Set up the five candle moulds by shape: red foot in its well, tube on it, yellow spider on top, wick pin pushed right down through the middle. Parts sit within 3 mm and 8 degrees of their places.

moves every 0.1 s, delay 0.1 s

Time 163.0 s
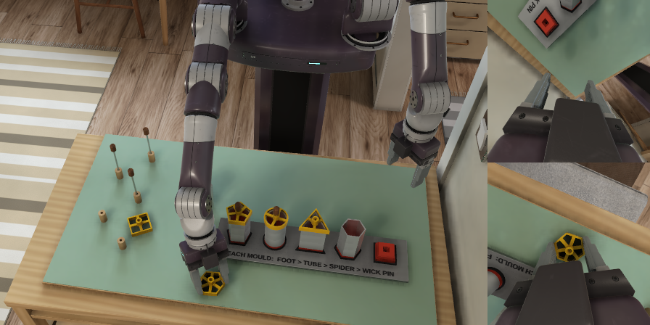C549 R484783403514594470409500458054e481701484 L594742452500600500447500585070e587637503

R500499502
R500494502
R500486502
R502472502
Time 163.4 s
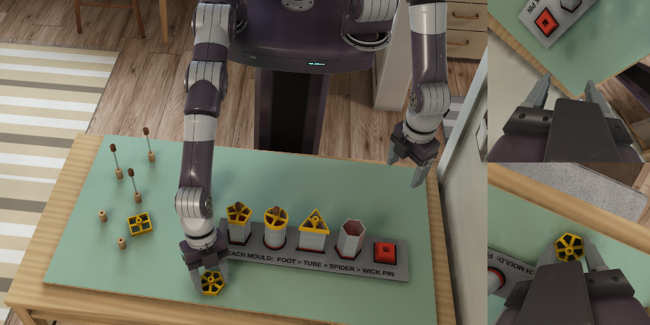C549 R484782403514594470409500458054e481699483 L594742452500600500447500585070e587637503

R506461504
R516453507
R526453510
R536458512501501500500
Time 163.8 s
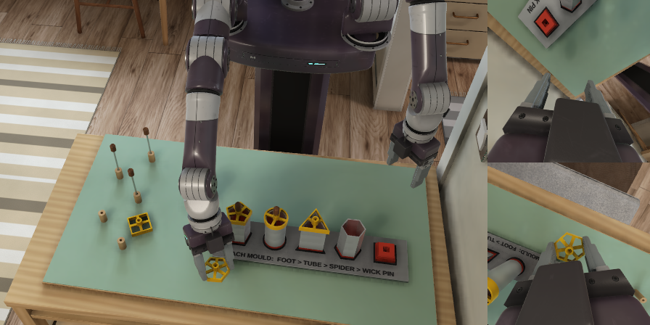C549 R488766404514594470409500458054e482683484 L594742452500600500447500585070e587637503

R543467514
R549475516
R552480516500501500500
R553486517
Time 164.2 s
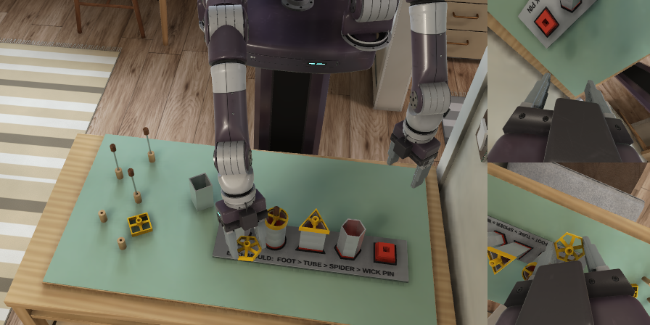C549 R507754410513595470409500459054e492666487 L594742452500600500447500585070e587637503

R554490517500501499500
R554493517
R553495517
R553495516500501500500
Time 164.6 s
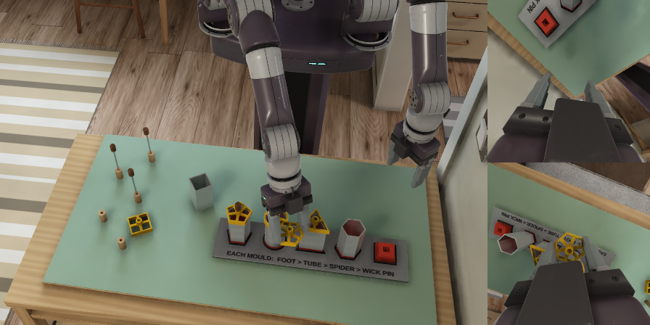C549 R530750416513595470408500460054e505661491 L594742452500600500447500585070e587637503

R553496516
R551497516500501499500
R548498516500501499500
R539499513
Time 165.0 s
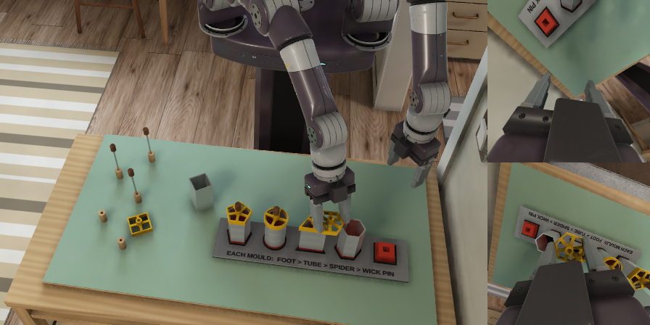C549 R552749422512595470408499462054e517661495 L595742452500600500447500585070e587637502

R530500510
R519502507
R511503504
hold
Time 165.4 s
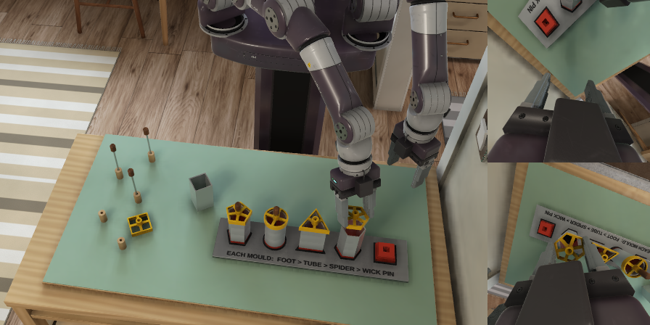C549 R564750426512595470407500462054e525665497 L595742452500600500447500585070e587637503

R500500502
hold
hold
hold
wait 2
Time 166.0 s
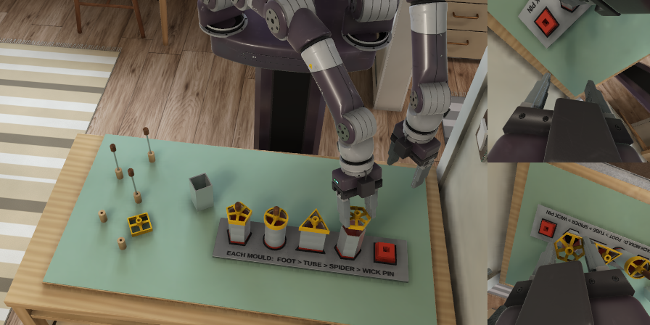C549 R565750426512595470407500462054e525665497 L595742452500600500447500585070e587637503

R499504500500501500500
R498510499500502500500
R498513499
R499512500500501499500
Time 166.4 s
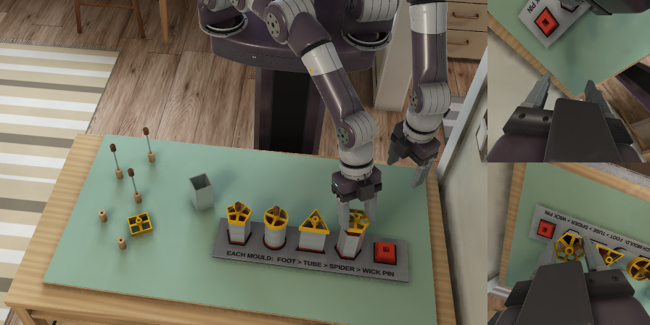C549 R565753425511595470407500464054e526667497 L595742452500600500447500585070e587637503

R499510501
R499507501
R499506501
R499505501
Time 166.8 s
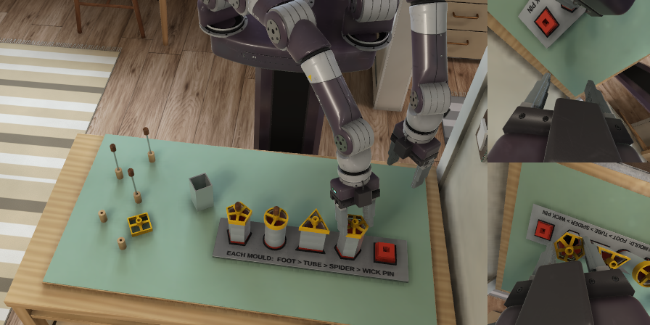C549 R565757425512595470407500464054e526671496 L595742452500600500447500585070e587637503

R499505502
R499504502
hold
hold
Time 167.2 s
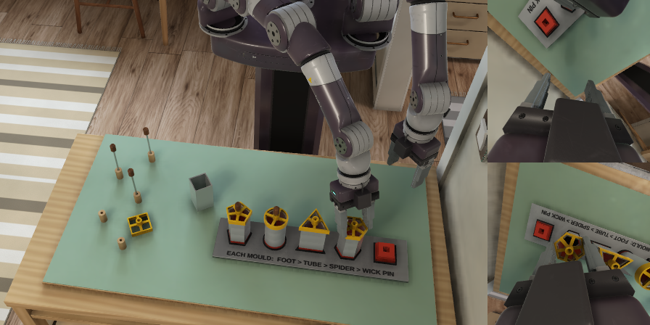C549 R564759425512595470407500464054e526672496 L594742452500600500447500585070e587637503

R499501501500500500522
R499500501
R500499501
hold
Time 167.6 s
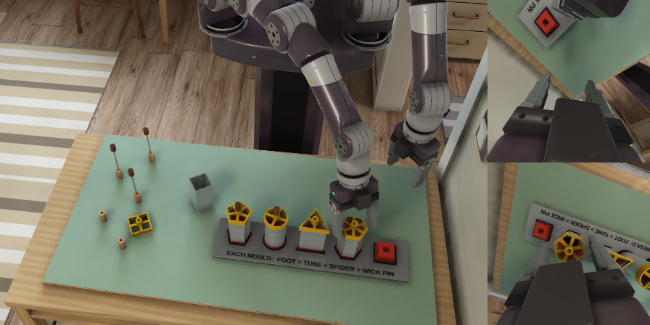C549 R564760425512595470407500464076e526672496 L595743452500600500447500585070e587637502

R499497502
R499496502
R499492501
R498486502
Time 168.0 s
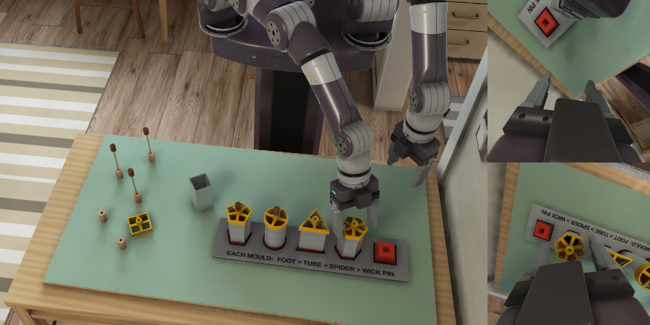C549 R565759425512595470407500464076e526672496 L594742452500600500447500585070e587637503

R493478505501500500500
R485472509501501500500
R470474515502502501500
R456480522503502501500 L498498502
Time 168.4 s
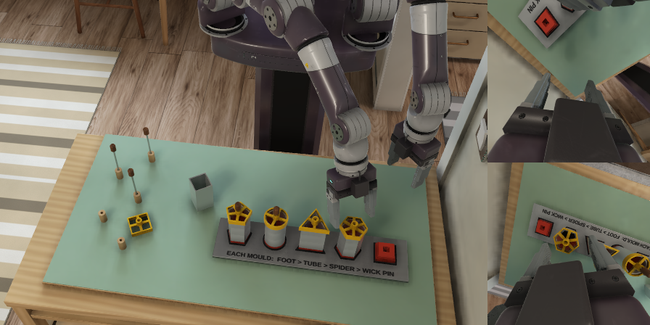C549 R562751427512595470406500465076e524664498 L595743452500600500447500585070e587637503

R449487526504503501500 L494497502
R446490528504503502500 L487496502
R446493528504503502500 L476497503499501501500
R446494528505503502500 L464499504
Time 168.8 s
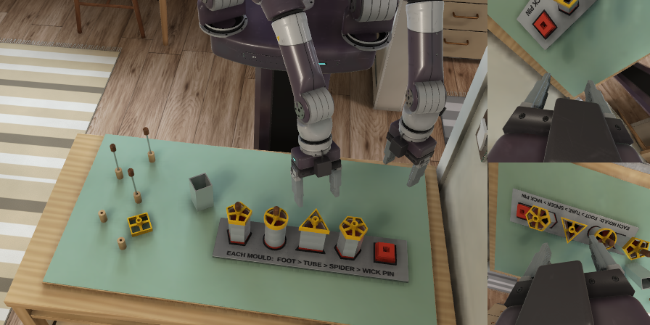C549 R540744438509596474405500469076e514648503 L591742453500600500447500585070e586636503

R446495527505503502500 L454502505500501501500
R446496527504503502500 L448504505499502501500
R446497528504503502500 L446505505499502502500
R446497528505503502500 L445505506499501502500
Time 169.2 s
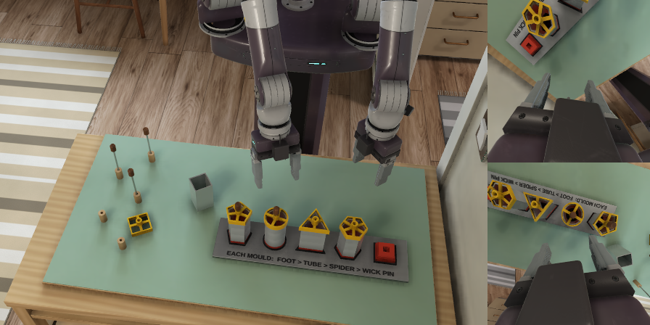C549 R518742449507598479404501473076e503638508 L572743454499600499449500586070e578636504

R446498528505503502500 L445505505499501502500
R447498528504503502500 L445506505499502502500
R446499528504503502500 L445506505499502503500
R446499528504503502500 L446506506
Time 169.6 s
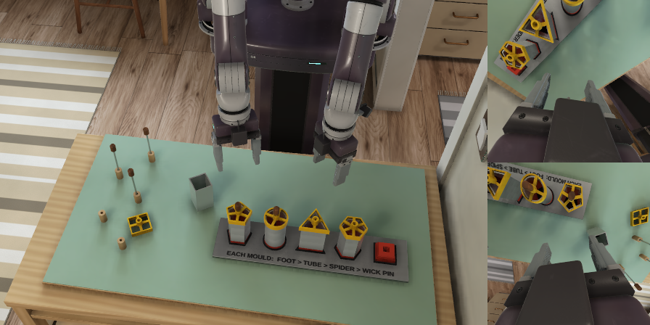C549 R496741460504599484403500477076e492632514 L549746456497600498451501587070e567637504

R447499528505503502500 L446506505499501502500
R447498528505503501500e474492507 L446507505499502502500e484508499
R447499528504503501500 L446507505499502503500e473516499
R447499528504503502500 L446508505
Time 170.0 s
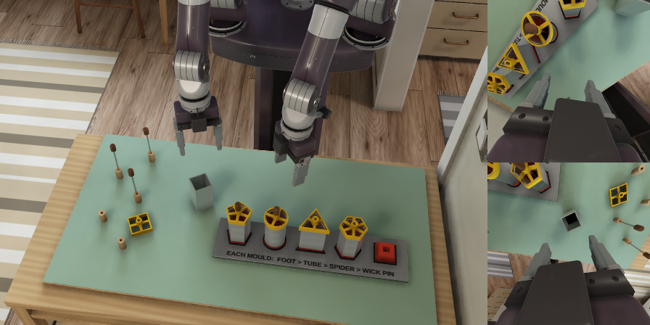C549 R473741471503599490402501481076e481628518 L526748458495600497453501588070e555642503

R447500528505503502500 L446508505500501502500
R447499527505503502500 L447507505499502503500
R450500527504503502500 L447508505499502503500
R453501525504503502500 L447508505499502503500
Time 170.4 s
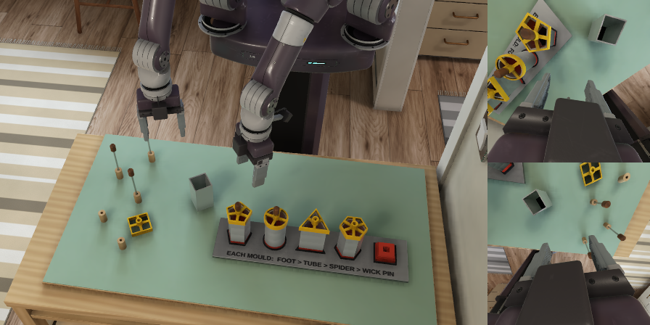C549 R451741482502600495401501485076e470627523 L503752460493600496454500589070e543649503

R460501521504503502500 L450508504
R469502517 L454508504499501502500
R480503512502501501500 L463508503499501502500
R488503508 L472507503499501502500
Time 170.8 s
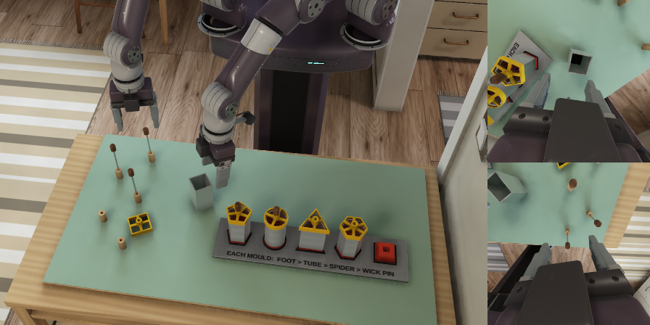C549 R436742490501600499401501488076e461629526 L482756461491599495456500590070e532658503

L482506502
L490505501
L496502500
hold
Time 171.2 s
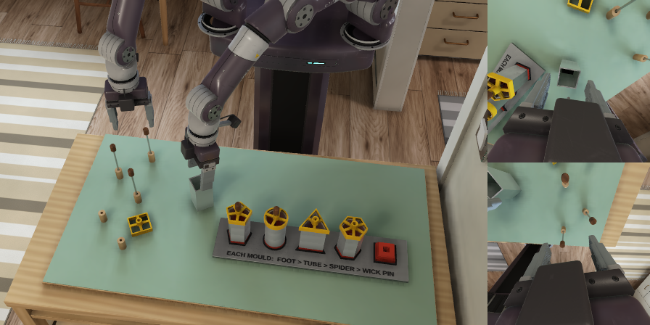C549 R434743492500600500401500488076e459629526 L475759462490599495456500590070e526665503

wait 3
L502499501
R502499500 L503499501
R503499500 L503499500
hold
